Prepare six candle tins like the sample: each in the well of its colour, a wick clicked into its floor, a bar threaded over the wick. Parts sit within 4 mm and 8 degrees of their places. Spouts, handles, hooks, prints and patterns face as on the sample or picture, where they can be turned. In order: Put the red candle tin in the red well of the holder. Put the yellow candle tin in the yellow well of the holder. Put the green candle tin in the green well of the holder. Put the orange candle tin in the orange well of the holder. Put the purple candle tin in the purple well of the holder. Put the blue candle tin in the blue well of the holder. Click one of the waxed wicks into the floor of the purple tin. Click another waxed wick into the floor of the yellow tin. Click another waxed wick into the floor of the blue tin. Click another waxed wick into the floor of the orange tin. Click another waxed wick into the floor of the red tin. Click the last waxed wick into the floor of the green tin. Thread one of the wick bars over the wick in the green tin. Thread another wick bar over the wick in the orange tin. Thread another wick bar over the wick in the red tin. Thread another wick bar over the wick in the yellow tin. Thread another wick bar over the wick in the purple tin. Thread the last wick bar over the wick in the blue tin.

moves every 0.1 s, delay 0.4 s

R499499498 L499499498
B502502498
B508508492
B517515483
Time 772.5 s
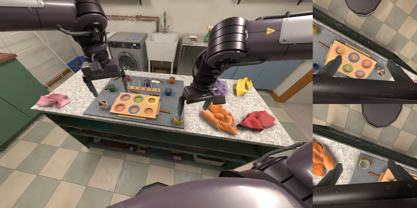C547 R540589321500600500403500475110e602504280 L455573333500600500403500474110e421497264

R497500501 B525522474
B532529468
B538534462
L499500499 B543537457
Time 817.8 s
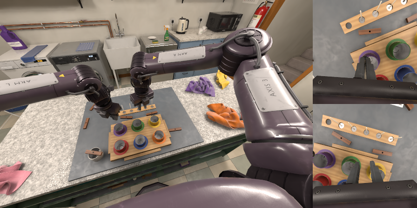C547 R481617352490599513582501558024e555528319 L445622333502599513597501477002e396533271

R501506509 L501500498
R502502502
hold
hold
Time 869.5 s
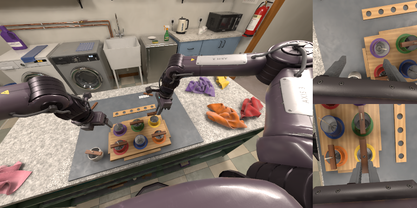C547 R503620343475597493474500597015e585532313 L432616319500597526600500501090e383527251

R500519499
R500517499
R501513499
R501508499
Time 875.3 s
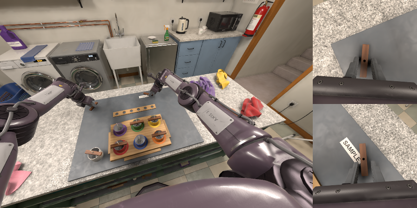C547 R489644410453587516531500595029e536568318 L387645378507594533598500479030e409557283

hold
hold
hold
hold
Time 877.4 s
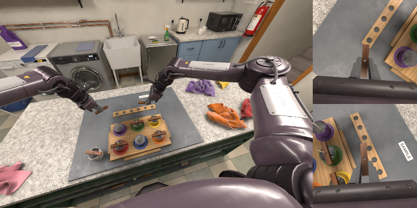C547 R486621362450587502504499600015e581542317 L421621349524594524568501427015e387534261

R498491448500491500500e505494496 L531496473499515500500e504493502
R498494449500492500500e503494498 L526501478499513500500e505495504
R498499453500492500500 L517508485500509500500e503501505
R498505460500493500500 L508510492
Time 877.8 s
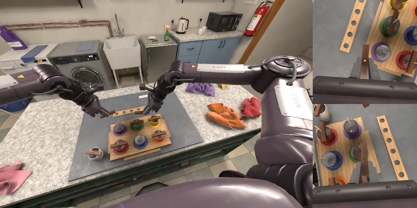C547 R485616339450587496491499600015e588541314 L436616336530594516546501411015e385530258

R499510475499496500500 L503507497500501499500
R499511487499498500500
R500507495
hold
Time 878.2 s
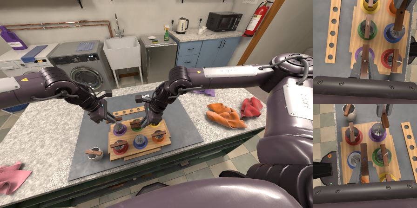C547 R484614317451587490478499598015e590539312 L447616327532594510528501404015e386528258

hold
hold
hold
L500499499
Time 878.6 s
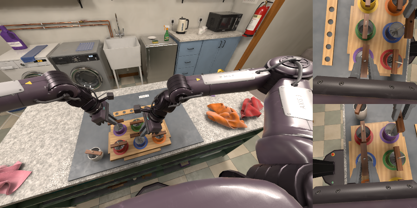C547 R483618310452587487474500597015e590541313 L448618327533594509527500404015e386529258

L500499500
L499500502
hold
hold
hold
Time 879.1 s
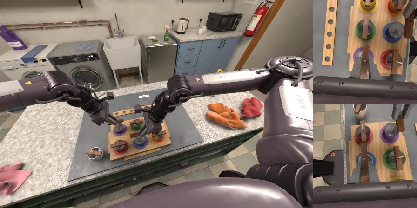C547 R484618310452587487474500597015e590541313 L447618327533594509527500404015e386529258

R500501499 L501501498
R499503499500499500500 L501503498500501500500
R499505499 L500505499
R500508499 L500508499
R501513499 L500513499
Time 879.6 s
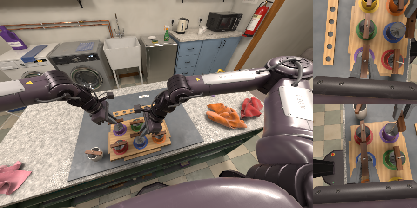C547 R484618310452587487474500597015e590541313 L447618327533594509527500404015e386529259

R501517499 L501517499
R500518499 L501518499
R500518499 L500517499
R501514499 L500513499
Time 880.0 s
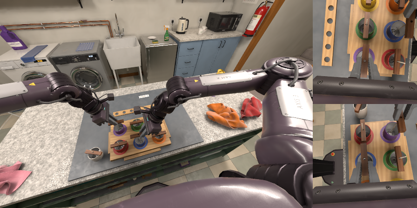C547 R483621310452587487473500596015e589542313 L447621327533594509526500403015e387530260

R501508499 L500509499
R501504499 L500504499
hold
hold
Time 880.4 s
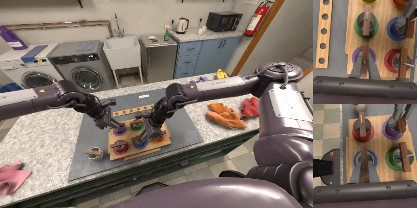C547 R483629310452587487473500596015e588546314 L447629327533594509526500403015e387534262

R500499499
hold
hold
R500499499500500500511 L500500499500500500511
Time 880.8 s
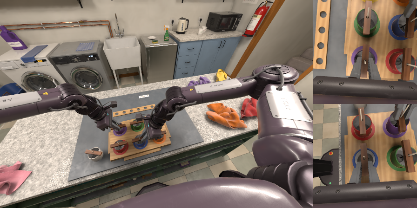C547 R483631310452587487473500596015e588547315 L447631327533594509526500403015e387535262

hold
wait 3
L501499499
R502494499501500500540 L501493499
R504483499501500500540 L501482499
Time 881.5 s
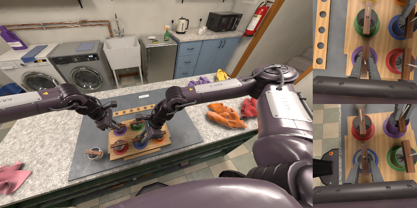C547 R483631310452587487473500596026e588547315 L447631327533594509526500403021e387535262

R510472501500500500540 L499470498500500500540
R520465505500500500540e521483486 L498460498500500500540
R531466507500500500540e529484479 L491456496500500500540
R539471509500500500540 L481459493500500500540
